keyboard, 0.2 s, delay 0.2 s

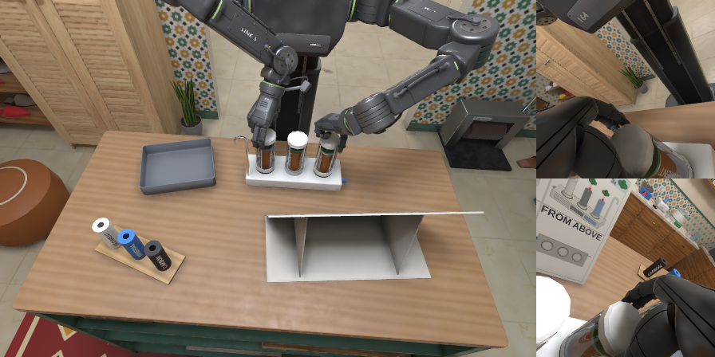R 4 605 589, 1 100 1, -47 1 -88, 62, tips 12 2 105, 20 77 105, 5 76 105, -8 34 55, -18 33 50. L 179 605 577, -1 100 1, 59 1 -80, 62, tips 13 -2 105, 20 -76 105, 5 -76 106, -8 -34 55, -18 -33 50. Base. Camera 775, 1 80 59, 100 -2 0

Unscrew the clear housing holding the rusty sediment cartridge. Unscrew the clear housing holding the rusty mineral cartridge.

R> a1 x1 L> a2 x1
